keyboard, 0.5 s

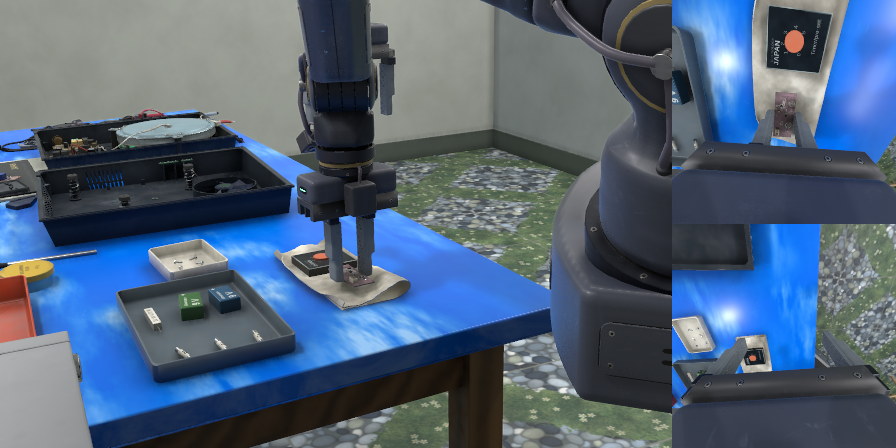R 10 212 1210, 0 100 0, 91 0 42, 110. L 1 359 954, 0 100 -1, 90 0 43, 28. Camera 389, -1 30 95, 100 5 0

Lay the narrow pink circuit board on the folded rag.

L> a1 f12 w1 x2
